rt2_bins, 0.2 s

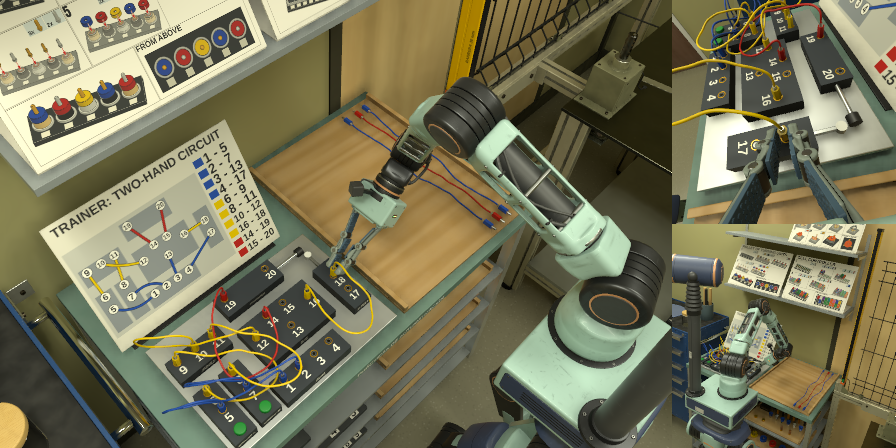R 498 145 74, 1 71 -70, 100 -1 0, 13. Base. Camera -25 697 1208, 42 -44 -80, -71 -71 1

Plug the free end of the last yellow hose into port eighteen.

0 128 128 124 128 128 128 255 128 128 128
